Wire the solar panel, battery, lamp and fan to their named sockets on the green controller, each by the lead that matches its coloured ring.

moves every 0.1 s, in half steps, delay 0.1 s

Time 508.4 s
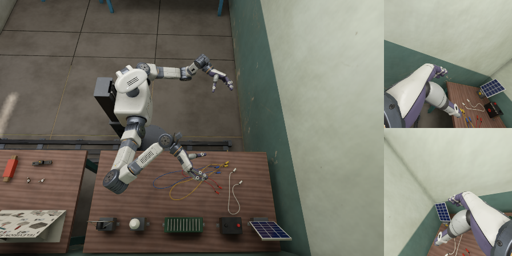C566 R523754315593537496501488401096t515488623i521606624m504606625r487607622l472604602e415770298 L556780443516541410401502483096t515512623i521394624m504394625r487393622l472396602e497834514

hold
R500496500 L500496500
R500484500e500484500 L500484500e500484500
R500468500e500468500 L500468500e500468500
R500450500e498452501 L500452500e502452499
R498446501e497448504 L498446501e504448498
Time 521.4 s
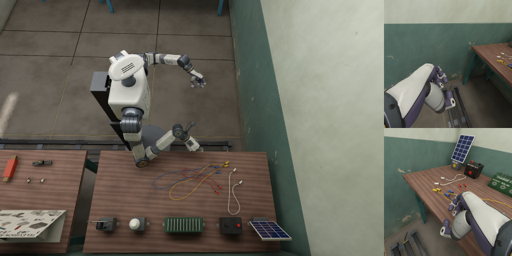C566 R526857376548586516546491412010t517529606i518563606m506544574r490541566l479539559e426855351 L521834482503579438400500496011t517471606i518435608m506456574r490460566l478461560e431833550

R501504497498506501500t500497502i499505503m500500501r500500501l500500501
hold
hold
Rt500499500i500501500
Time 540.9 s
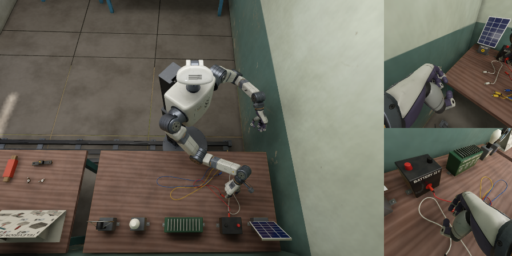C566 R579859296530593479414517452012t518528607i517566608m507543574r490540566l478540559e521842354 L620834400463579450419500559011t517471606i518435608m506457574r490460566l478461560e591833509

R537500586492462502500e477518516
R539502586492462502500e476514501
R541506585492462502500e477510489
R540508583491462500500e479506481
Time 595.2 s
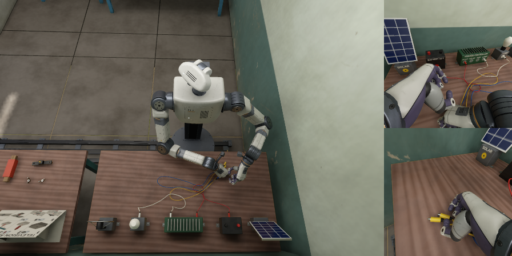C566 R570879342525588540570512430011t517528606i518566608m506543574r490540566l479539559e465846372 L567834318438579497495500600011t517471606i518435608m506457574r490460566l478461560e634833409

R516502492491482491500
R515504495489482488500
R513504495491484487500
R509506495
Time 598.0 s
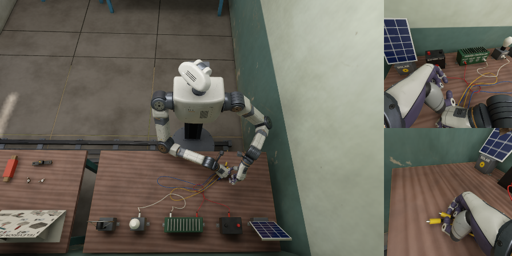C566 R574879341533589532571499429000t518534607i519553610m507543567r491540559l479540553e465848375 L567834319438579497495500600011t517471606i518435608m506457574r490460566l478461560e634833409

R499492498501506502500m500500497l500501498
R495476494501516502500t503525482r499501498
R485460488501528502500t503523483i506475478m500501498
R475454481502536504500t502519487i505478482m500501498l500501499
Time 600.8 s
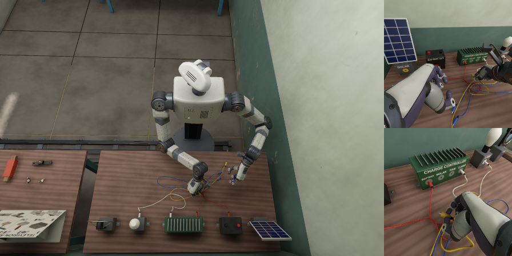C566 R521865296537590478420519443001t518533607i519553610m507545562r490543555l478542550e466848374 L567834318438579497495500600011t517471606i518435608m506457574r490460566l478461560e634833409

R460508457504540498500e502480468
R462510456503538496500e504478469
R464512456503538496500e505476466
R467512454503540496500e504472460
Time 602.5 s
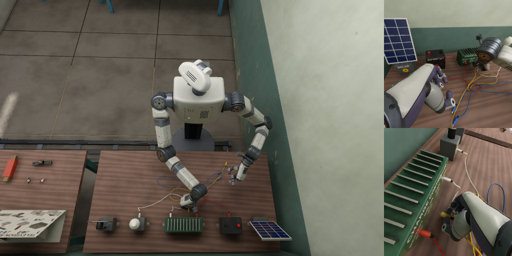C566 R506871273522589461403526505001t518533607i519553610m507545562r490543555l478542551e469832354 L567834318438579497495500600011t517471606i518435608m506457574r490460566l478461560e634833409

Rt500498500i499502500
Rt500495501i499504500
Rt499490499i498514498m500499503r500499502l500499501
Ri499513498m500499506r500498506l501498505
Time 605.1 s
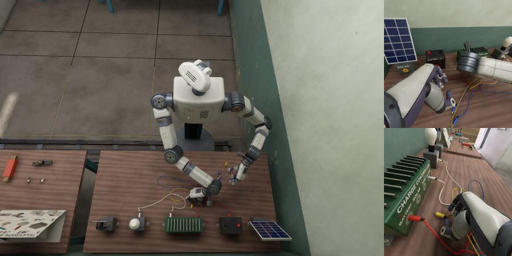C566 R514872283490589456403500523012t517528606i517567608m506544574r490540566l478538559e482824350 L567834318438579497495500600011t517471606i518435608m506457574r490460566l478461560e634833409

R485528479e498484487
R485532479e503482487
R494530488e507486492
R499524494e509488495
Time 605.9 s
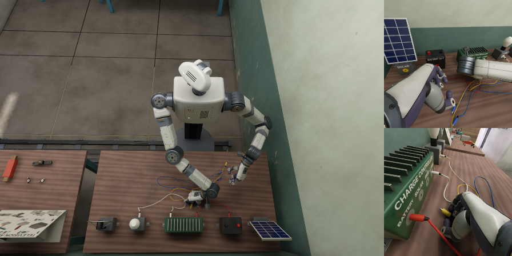C566 R512880279490589456403500522012t517528606i517567608m506544574r490540566l478539559e483820347 L567834319438579497495500600011t517471606i518435608m506457574r490460566l478461560e634833409

R500502500500502500500i500499500
Rt501500501
hold
hold
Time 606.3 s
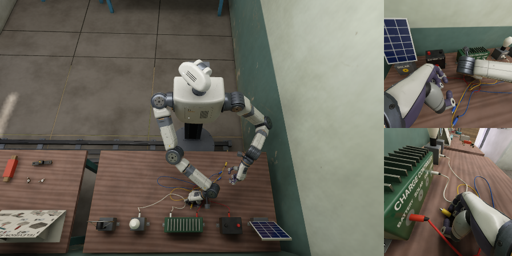C566 R512880279489589456403500523012t517528606i517566608m506544574r490540566l478539559e483819347 L567834318438579497495500600011t517471606i518435608m506457574r490460566l478461560e634833409

Rt500502500i500497500
Rt500505500i501495500
Ri501495500
Ri501495500
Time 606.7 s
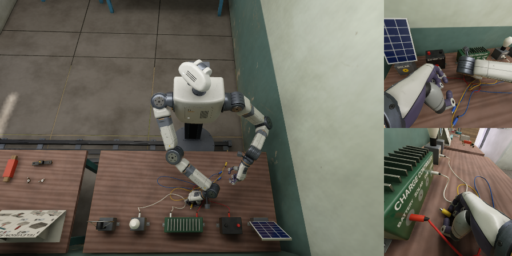C566 R512880279489589456403500523007t518531607i518563608m506544574r490540566l478539559e483819347 L567834318438579497495500600011t517471606i518435608m506457574r490460566l478461560e634833409

Ri500495500
Rt499501500i500495500
Rt499502500i500495500
Rt499500499i500498499
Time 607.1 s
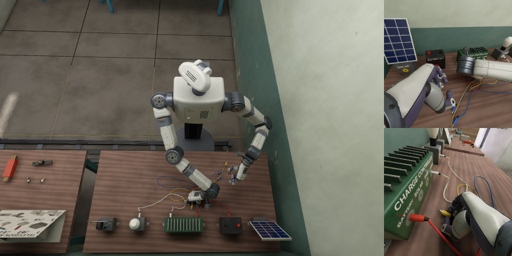C566 R512880279489589456403500523003t518533607i518558608m506544574r490540566l478539559e483819347 L567834318438579497495500600011t517471606i518435608m506457574r490460566l478461560e634833409

R500502500t501511495i502489494m500500498r500500498l501501499
Rt502520488i504481487m500500497r500500497l501501498
Rt502521488i504481487m500500497l501501497
Rt502516492i503485491m500500497r500500497
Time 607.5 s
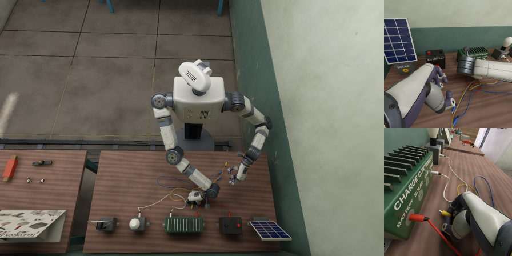C566 R512880279489589456403500523000t517535605i519555607m506544572r490540564l479539558e483820347 L567834318438579497495500600011t517471606i518435608m506457574r490460566l478461560e634833409

Rt502511495i502489494m500500497r500500497l501500498
Rm500500497r500500497l500500498
Rt501512494i502488493m500500497r500500497l500500498
Rm500500497l500500498
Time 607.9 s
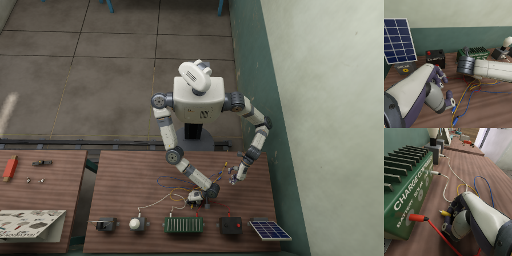C566 R512880279489589456403500523000t518535606i519556608m506544568r490540561l479540555e483820347 L567834318438579497495500600011t517471606i518435608m506457574r490460566l478461560e634833409

R499498498501498497500t501512494m500500497r500501497l500501498
R497490499501492488500m500500497l500501498e459500490
R492480497502486481500e426498482
R482466491503482476500m500501498r499501498l500501499e408498482
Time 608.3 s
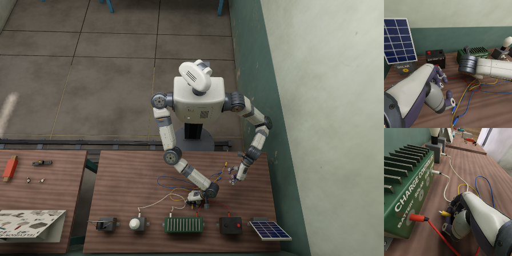C566 R512879279495590456402504520000t517535606i520556608m506544564r490541558l479541552e480820347 L567834318438578497495500600011t517471606i518435608m506457574r490460566l478461560e634833409

R473460482504480473500t502514493i501486492l500501499e410504490
R470466473504480473500t502512494i501488493m500501499
R472480472504484478500r500502499
R482492478503488485500
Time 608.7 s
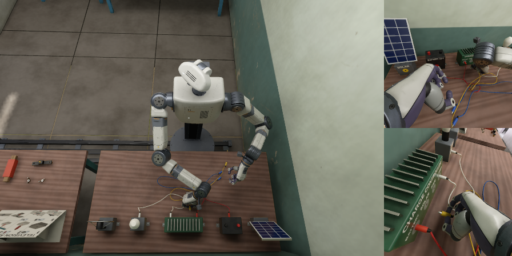C566 R508872275517590459403521507000t517535606i520555608m506545563r490542556l478542551e463820344 L567834318438579497495500600011t517471606i518435608m506457574r490460566l478461560e634833409

R491496487
R496498493501498497500
hold
hold
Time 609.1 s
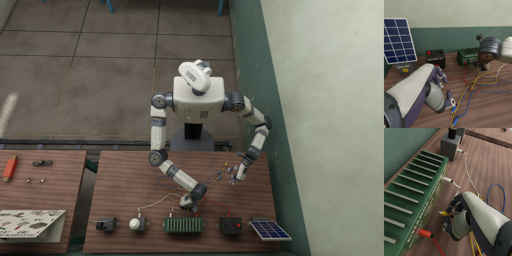C566 R506871273523589461404526504000t517535606i520555608m506545563r490543556l478542551e458819344 L567834318438579497495500600011t517471606i518435608m506457574r490460566l478461560e634833410

hold
R499500494513502500500
R499500485525504501500
R501498479530506502500
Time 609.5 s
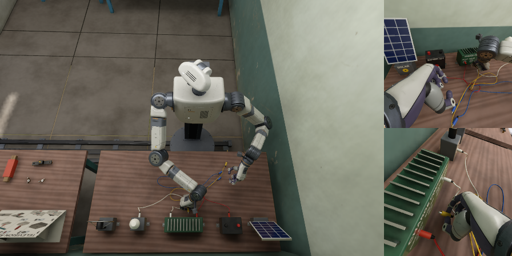C566 R506871272522591466404526506000t517535606i520555608m506545563r490543556l478542551e459819344 L567834318438579497495500600011t517471606i518435608m506457574r490460566l478461560e634833409

R499500480526506502500
R499500485
R500500487504500500500e517476489
R499500489e508482489
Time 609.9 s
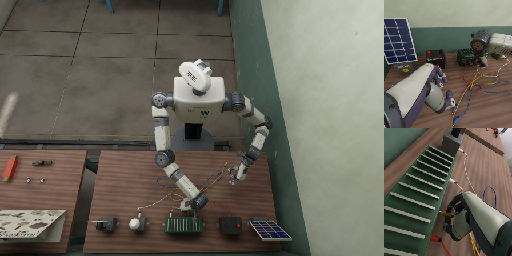C566 R506871269520596479404524513000t517535606i520555608m506545563r490543556l478542551e469812340 L567834318438579497495500600011t517471606i518435608m506457574r490460566l478461560e634833409

R499498489500500500500e507482492
R503500492e508486494
R504500494e508486494
R502498495e502490495
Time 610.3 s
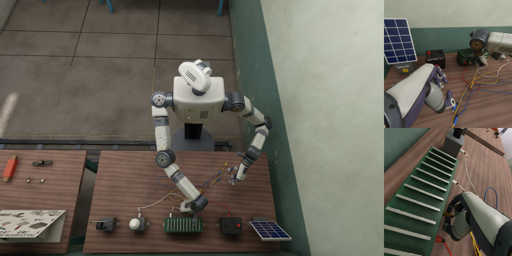C566 R506871267520596479404523513000t517535606i520555608m506545563r490543556l478542551e470809339 L567834318438579497495500600011t517471606i518435608m506457574r490460566l478461560e634833409

R496494497t502514492i501486491e493490495
R494498496t503517490i502484489e493492495
R494502496t503519488i502482487e495492496
R499506498t504521487i504480486e501494497
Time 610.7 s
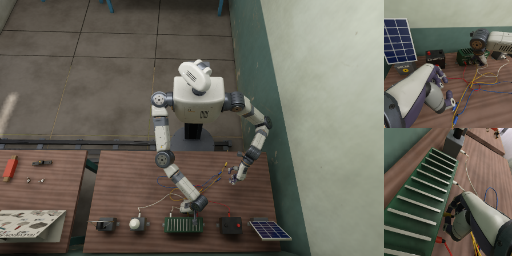C566 R505871267521596479404524513000t516535606i519555608m506545563r490543556l478542551e470807338 L567834318438579497495500600011t517471606i518435608m506457574r490460566l478461560e634833409

R501504497t505523485i505479484e504492498
R504500498t505522486e504490495
R503494496t504518490i504482488m500501499r500500499l500501499e503488496
R501494493t504513493i503486491m500501498e506488495
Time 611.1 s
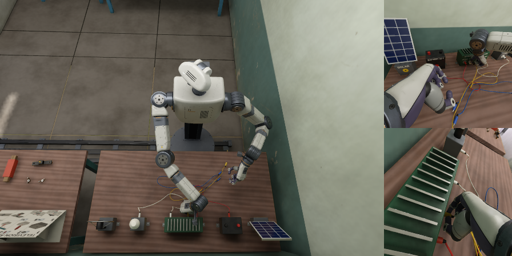C566 R506871267520596479404523513000t516536606i519555608m506545563r490543556l478542551e470805337 L567834318438579497495500600011t517471606i518435608m506457574r490460566l478461560e634833410

R501496488t503514492i503485490m500500499e512486496
R501498484t504517490i504483488
R500498482t504519488i504481486m500500501l500499500
Rt505521486i505479484m500500501r500500501
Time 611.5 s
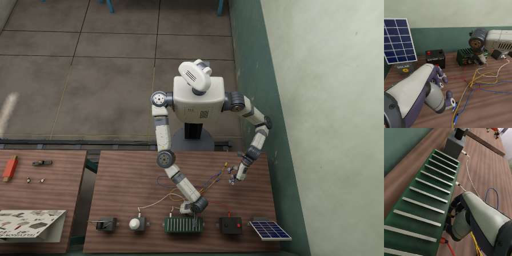C566 R506871265520596479404523513000t515536606i519555608m506545561r490543555l478543550e472803337 L567834319438579497495500600011t517471606i518435608m506457574r490460566l478461560e634833410

Rt505523484i505477482
Rl501500501
hold
Rt506523485
hold
R499500489
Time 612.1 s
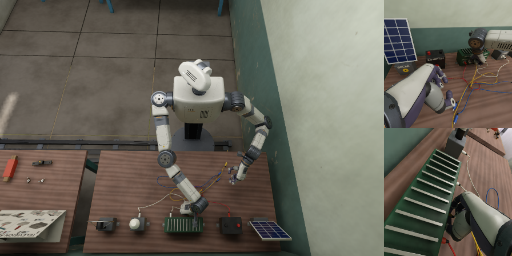C566 R506871265520596479404523513000t515536606i519555608m506545562r490543556l478542551e473803337 L567834319438579497495500600011t517471606i518435608m506457574r490460566l478461560e634833410

R498500492
R498500496
R498500501
R500500504
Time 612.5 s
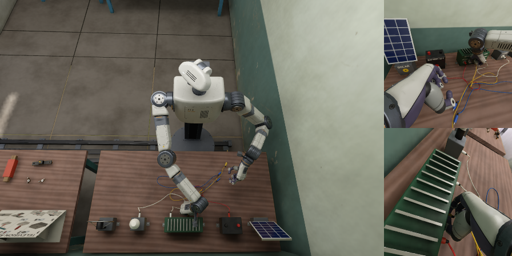C566 R506871265520596479404524513000t515536606i519555608m506545562r490543556l478542551e473803337 L567834319438579497495500600011t517471606i518435608m506457574r490460566l478461560e634833410

hold
R500500500
R499500498t504520488i504480486r500500499
Rt503515491i503484489m500500499r499501498l500501499
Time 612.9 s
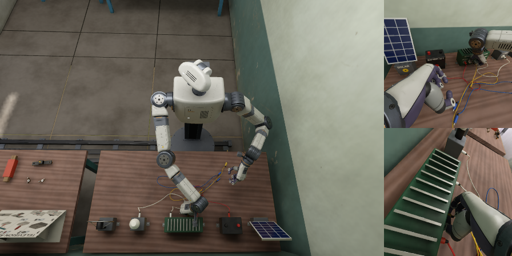C566 R506871265520596479404524513000t516536606i519555608m506545562r490543556l478542551e472803337 L567834318438579497495500600011t517471606i518435608m506457574r490460566l478461560e634833410

Rt502511494i502488492
Rr500500499
Rt503514493i502486491l500499500
Rt502512494i501488493m500500501
Rt501504498i500496498m500500501l500500501
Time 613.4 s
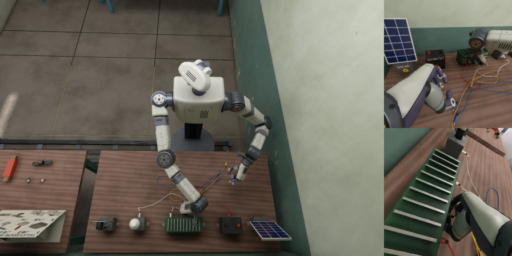C566 R506871265521596479404524513000t516535606i520555608m506545562r490543555l477542550e472803337 L567834319438579497495500600011t517471606i518435608m506457574r490460566l478461560e634833410

Rt500499500i500501500m500500499l500501500
Rt500497500i500503500m500500499
Rt500495500i500504500
Rt501491500i499510499m500499505r500499502l500499501
Ri498508499m500498507r500498506l501498503
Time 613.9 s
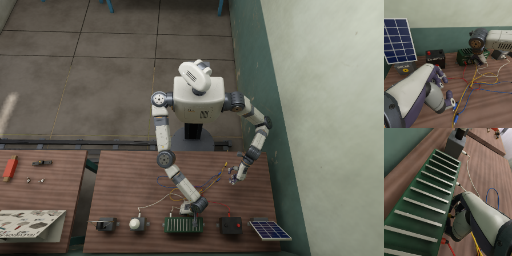C566 R506871265520596479404524513007t516531606i520559609m506545561r490543555l477543550e472803337 L567834318438579497495500600011t517471606i518435608m506457574r490460566l478461560e634833410

Rt501499500i498505499m500499506r500496506l501498504
Rm500500506r500498507l501499505
Rm500500506r500500504l501499503
Rm500500505r500501503l501498504
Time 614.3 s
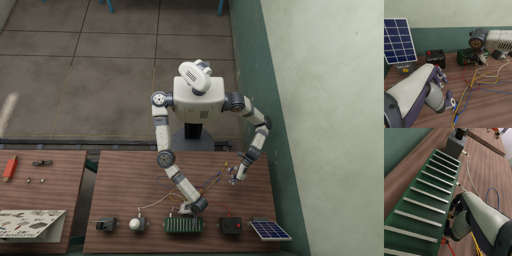C566 R506871265521596479404524513012t517527606i518566607m506544570r490540562l478541555e472803337 L567834318438579497495500600011t517471606i518435608m506457574r490460566l478461560e634833410

Rm500500503r500500502
Rr500500502l501499503
Rl500500502
R500496504500498500500r500500501 L499504503500508500500
R499488516498496501500 L500512509499524498500
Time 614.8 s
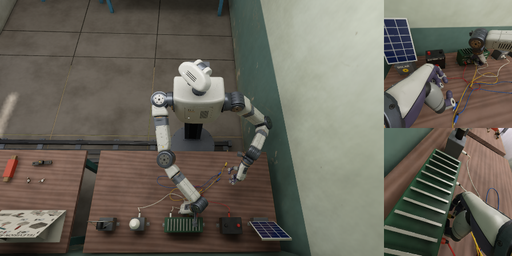C566 R506871265521596479404524513012t517528606i518566607m506544574r490540565l479539559e472803337 L567834318438579497495500600011t517471606i518435608m506457574r490460566l478461560e634833410

R496476527496488502500 L500518513498536496500
R492466538493476504500 L501520515495540496500
R486460543491466505500 L499520516496540497500
R483460547489462505500 L499522516496540497500
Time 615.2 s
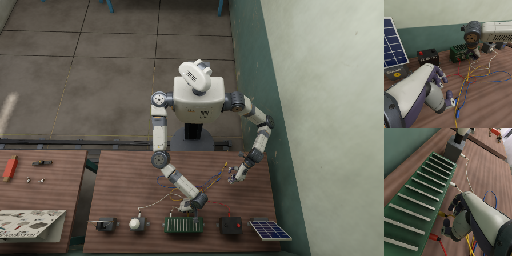C566 R505867269521595478403522504012t517528606i518566607m506544574r490540566l479539560e462804336 L567837321440580508515501599011t517471606i518435608m506457574r490460566l478461560e637829409

R481460546488462504500e411486505 L499522516496540497500
R479460547488462504500 L498522514496542497500
R476462546488462504500 L498522514496542497500
R474464547489462501500 L498522514495542498500
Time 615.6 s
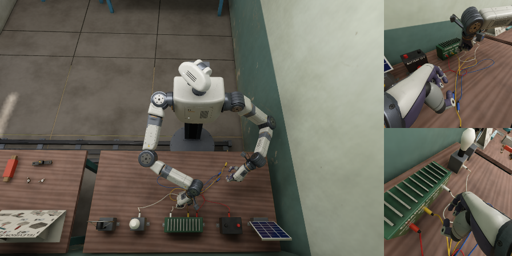C566 R501859279524594476404518477012t517528606i518566607m506544574r490540566l479539560e444802337 L567842325446581522542503591011t517471606i518435608m506457574r490460566l478461560e638828407

R473464543488462499500 L499522516495540498500
R470462542488462499500 L499522516495540498500
R467462541488462499500 L499520516495540498500
R467464541488462499500e417472536 L498522514497540499500
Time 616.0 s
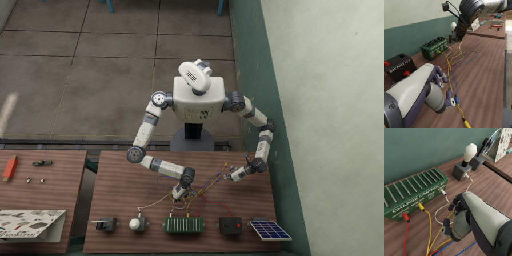C566 R496851287530592475414515452012t517528606i518566607m506544574r490540566l479539560e427799342 L568846328455583533566506575011t517471606i518435608m506457574r490460566l478461560e637828402

R466466540487462497500e415468541 L498522514497540499500
R465468541489462497500 L500522513496540500500
R464468539489462497500 L498522514496540500500
R462468540488460495500 L499522516496540500500
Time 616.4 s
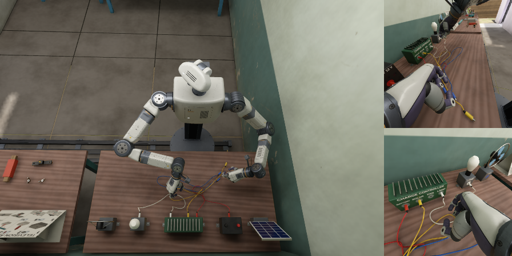C566 R490844296537590476429511430012t517528606i518566607m506544574r490540566l479539560e411794350 L568850331466584542584507554011t517471606i518435608m506457574r490460566l478461560e635829396

R462468540489460492500 L499522516496540500500
R459468539489462492500 L499522516496540500500
R461470538492462493500 L498522514496540502500
R461470538491462491500 L500522513496540502500
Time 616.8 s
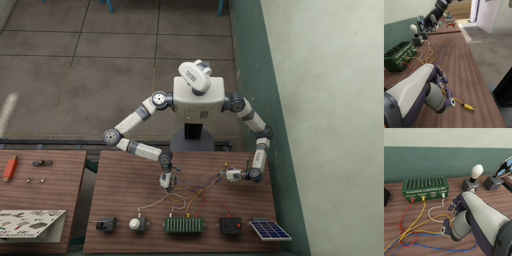C566 R482838304547586481451507413012t517528606i518566607m506544574r490540566l479539560e395789365 L568855335478585547595509529011t517471606i518435608m506457574r490460566l478461560e631830391

R461470538491460491500 L500522513496542502500
R459470539491460491500 L499522516495542503500
R458472537493460490500 L499522516496540502500e490492471
R456472538494460488500 L501522515496540502500e498482470
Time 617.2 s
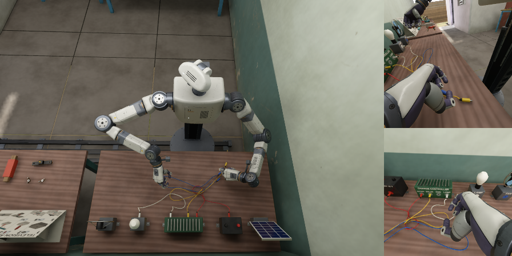C566 R475832312555583489477503403012t517528606i518566607m506544574r490540566l479539560e383783384 L568859338490586549599511501011t517471606i518435608m506457574r490460566l478461560e628831385

R465476529495468489500 L501522515496540502500e502478468
L501524515497540504500e500482469
R497496504 L500524513497538504500e498482470
L501522511497534504500e499480471
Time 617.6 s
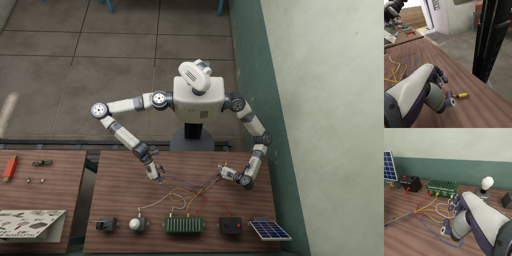C566 R468827318562579498497500400012t517528606i518566607m506544574r490540566l479539560e378777398 L569864341502588548595512473011t517471606i518435608m506457574r490460566l478461560e627828379

L500516509499526503500e500482478
L501510506498518501500e501486484
L500504504e502490490
L501502502500504500500e505488493
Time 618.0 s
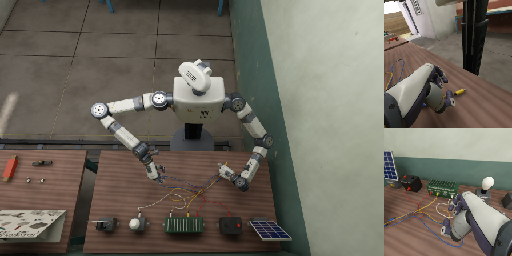C566 R469827318562579499497500400012t517528606i518566607m506544574r490540566l479539560e378778398 L569867343510588546588514455011t517471606i518435608m506457574r490460566l478461560e627824374

Le506490495
hold
hold
hold
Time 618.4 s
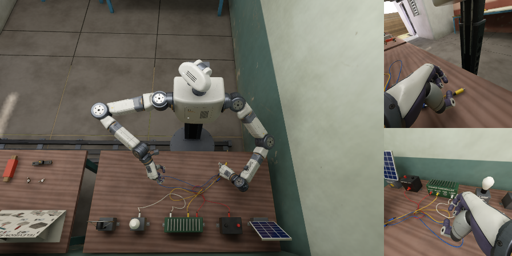C566 R469827318562579499497500400012t517528606i518566607m506544574r490540566l479539560e378778398 L570868343511588546587514453011t517471606i518435608m506457574r490460566l478461560e628823373

L505514511493492495500
L512528523488484490500
L516538528484478486500
L514536522486478485500
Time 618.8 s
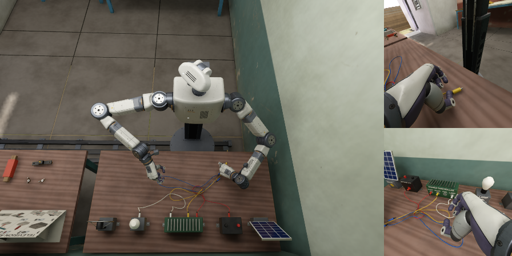C566 R469827318562579499497500400012t517528606i518566607m506544574r490540566l479539560e378778398 L571871346512590542591508459011t517471606i518435608m506457574r490460566l478461560e631822377

L507534514491486491500
L503532510
L502526504
L501520502
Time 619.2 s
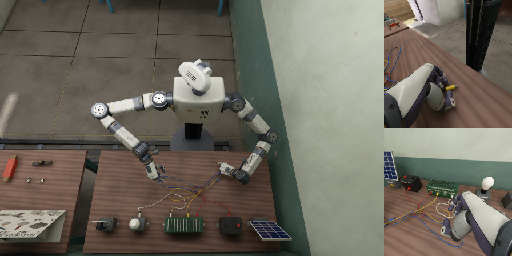C566 R469827318562579499497500400012t517528606i518566607m506544574r490540566l479539560e378778398 L573878348513591538594500466011t517471606i518435608m506457574r490460566l478461560e634822383

L500510500
hold
hold
Lt500495501i500505500
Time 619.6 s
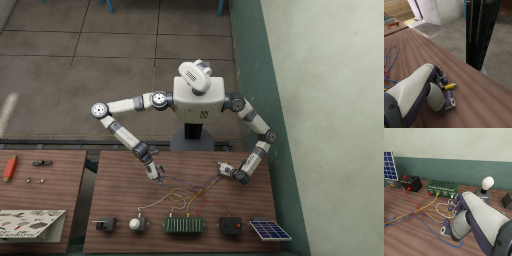C566 R469827318561579499497500400012t517528606i518566607m506544574r490540566l479539560e378778398 L573880348513591538594501466011t517471606i518435608m506457574r490460566l478461560e634823383

hold
Lt500496500i500505500
Lt500498500i501505500
Li501505500
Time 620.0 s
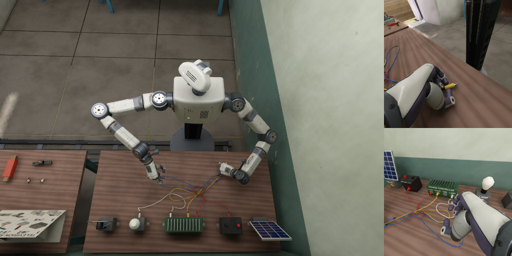C566 R469827318561579499497500400012t517528606i518566607m506544574r490540566l479539560e378778398 L573880348513591538594500466004t518467606i518440608m506457574r490460566l478461560e634823383

Lt500498500i501505500
Lt500501500i500501500
Lt500492496i501508495m500500498r500500499l501500499
Lt502483490i503516489m500500497r500500497l501500497
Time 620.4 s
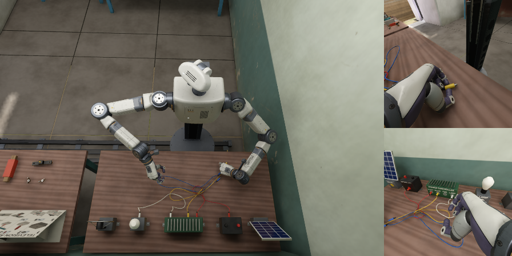C566 R469827318562579499497500400012t517528606i518566607m506544574r490540566l479539560e378778398 L572880348513591538594501466002t518467606i519443608m506457574r490460566l478461560e634823383

Lt502480488i504518487m500500497
Lt502485491i503514491m500500497r500500497l501500497
Lt501488494i502512494m500500497r500500497l501500497
Lt501490495i502511495m500500497
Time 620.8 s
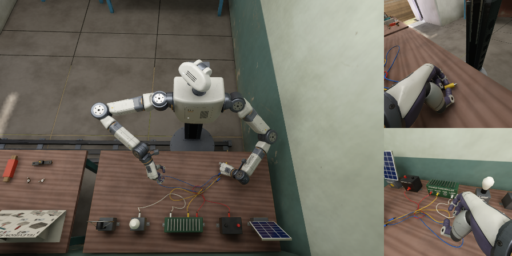C566 R469827318562579499497500400012t517528606i518566607m506544574r490540566l479539560e378778398 L573880348513591538594501466000t518465606i519444607m506456570r490460562l479461556e634823383

Lm500500497r500500497l500500498
Li501511493m500500497r500500497l500500498
hold
Lt501489494m500500497r500499498l500499498
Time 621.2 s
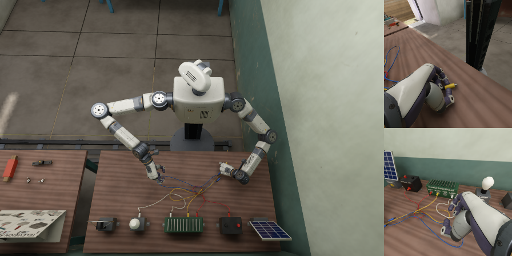C566 R469827318562579499497500400012t517528606i518566607m506544574r490540566l479539560e378778398 L573880348513591538594501466000t518465606i519445608m506456566r490460559l479461553e634823383

hold
L500496500
L500486500i502510494m500499498r499499499l500499499
L500472500
L500458500
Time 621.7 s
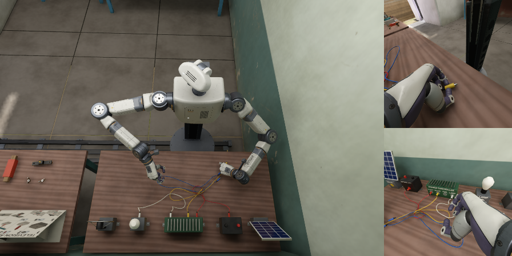C566 R469827318561579499497500400012t517528606i518566607m506544574r490540566l479539560e378778398 L573879348513591538594501466000t518465606i519445608m506456564r490459557l479459552e634823383

L500448500m500499500r500499499l500499499
L500444500
L500446500
L500446500
